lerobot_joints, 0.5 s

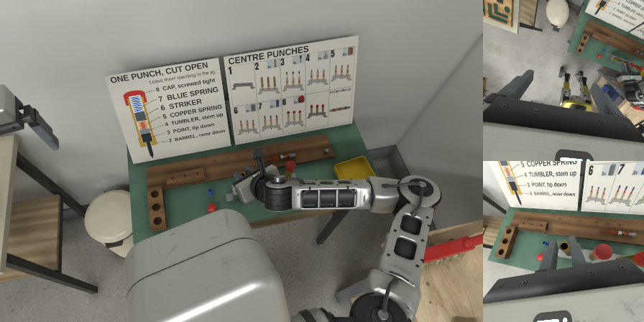R joints 70 51 -87 123 32 -65 -112, 492 -139 162, 68 17 -71, 24 -97 0, 23. L joints 145 23 -129 50 -45 113 -161, 472 254 540, 0 0 -100, 0 -100 0, 110. Torso joints 467. Base. Camera 102 -10 1024, 44 -14 -89, -31 -95 0
{"right_j1.pos": 70.2, "right_j2.pos": 51.0, "right_j3.pos": -86.6, "right_j4.pos": 122.7, "right_j5.pos": 31.9, "right_j6.pos": -65.3, "right_j7.pos": -111.6, "right_grip.pos": 21, "left_j1.pos": 144.7, "left_j2.pos": 22.9, "left_j3.pos": -129.2, "left_j4.pos": 49.7, "left_j5.pos": -44.9, "left_j6.pos": 113.2, "left_j7.pos": -161.3, "left_grip.pos": 100, "t1.pos": 466.8, "forward.pos": 0.0, "left.pos": 0.0, "turn_left.pos": 0.0}

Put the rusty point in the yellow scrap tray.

{"right_j1.pos": 72.3, "right_j2.pos": 51.9, "right_j3.pos": -86.8, "right_j4.pos": 124.9, "right_j5.pos": 33.6, "right_j6.pos": -67.0, "right_j7.pos": -111.0, "right_grip.pos": 21, "left_j1.pos": 144.8, "left_j2.pos": 22.9, "left_j3.pos": -129.2, "left_j4.pos": 49.8, "left_j5.pos": -44.9, "left_j6.pos": 113.2, "left_j7.pos": -161.3, "left_grip.pos": 100, "t1.pos": 466.7, "forward.pos": 0.0, "left.pos": 0.0, "turn_left.pos": 0.0}
